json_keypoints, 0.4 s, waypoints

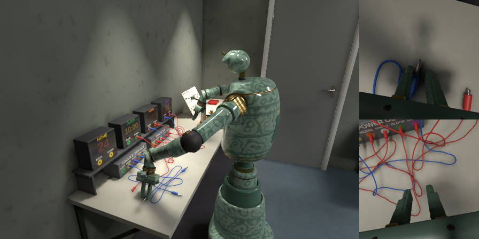R 411 -167 212, 41 0 -91, 1 -100 0, 26. L 426 539 18, 1 37 -93, 100 -1 0, 23. Base. Camera -93 1262 753, 38 -86 -34, -92 -40 -2
{"right": {"points": [362.5, -166.9, 321.5, 411.1, -144.1, 211.8, 411.4, -190.0, 212.0]}, "left": {"points": [425.4, 495.3, 129.4, 447.4, 539.2, 17.9, 404.7, 539.5, 17.8]}, "base": [0.0, 0.0, 0.000]}

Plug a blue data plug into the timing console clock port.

{"right": {"points": [362.1, -167.8, 321.5, 410.7, -144.5, 211.8, 411.1, -190.5, 211.9]}, "left": {"points": [424.5, 473.8, 129.2, 446.5, 518.8, 18.0, 403.7, 518.9, 17.9]}, "base": [0.2, 0.0, -0.001]}
